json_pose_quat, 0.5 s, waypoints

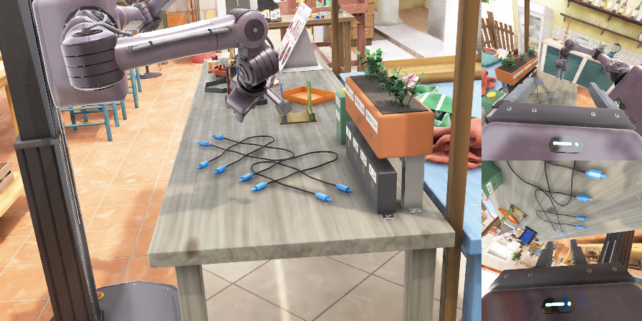R 396 -305 992, 0 76 -65, -77 -42 -49, 34. L 449 78 1235, -6 -98 -19, -98 2 18, 110. Base. Camera 158 -1510 1342, 17 92 -36, 98 -21 -8
{"right": {"position": [0.396, -0.305, 0.992], "rotation": [0.380, -0.823, 0.385, 0.176], "gripper": 0.034}, "left": {"position": [0.449, 0.078, 1.235], "rotation": [0.501, 0.581, -0.509, 0.390], "gripper": 0.110}, "base": [0.000, 0.000, 0.000]}

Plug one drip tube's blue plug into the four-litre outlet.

{"right": {"position": [0.399, -0.243, 0.935], "rotation": [0.222, -0.733, 0.549, 0.336]}}
